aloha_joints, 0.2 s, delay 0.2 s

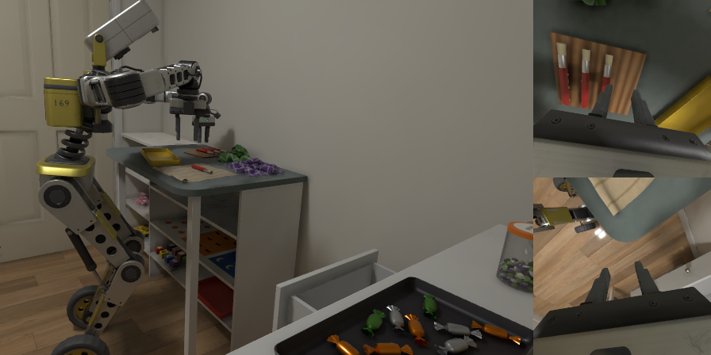R joints 96 74 -78 128 102 -103 -34, 327 -284 981, 0 0 -100, 100 -1 0, 44. L joints 81 60 -81 87 86 -91 -33, 479 358 881, -1 -1 -100, -87 -50 1, 34. Torso joints 355. Base. Camera 191 -1490 1142, 32 92 -23, 95 -31 7
[1.418, 1.047, -1.418, 1.519, 1.502, -1.590, -0.584, 0.31, 1.672, 1.290, -1.367, 2.225, 1.782, -1.790, -0.595, 0.40, 0.355, 0.000, 0.000, 0.000]

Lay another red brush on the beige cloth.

[1.359, 1.035, -1.425, 1.356, 1.476, -1.516, -0.732, 0.31, 1.672, 1.290, -1.367, 2.225, 1.782, -1.790, -0.595, 0.40, 0.355, 0.000, 0.000, 0.000]
